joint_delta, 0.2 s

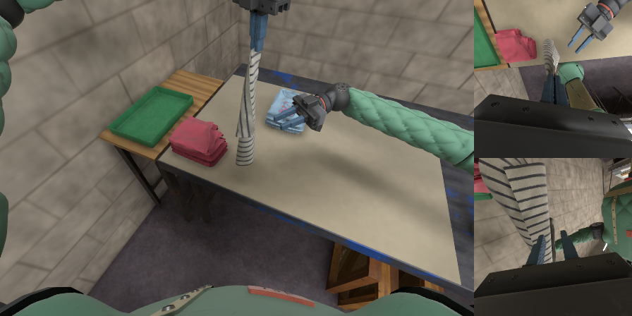R joints 53 57 -65 111 150 -64 -86, 615 -137 1089, -40 91 -14, -92 -40 0, 30. L joints 101 25 -80 111 105 -100 -137, 634 -49 1307, 0 1 -100, -70 -72 0, 2. Torso joints 768. Base. Head 0 52. Camera 140 -4 1520, 61 0 -79, 0 -100 0

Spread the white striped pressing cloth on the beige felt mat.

R491510503516498531503500 L500500500500500500500498 B500500500
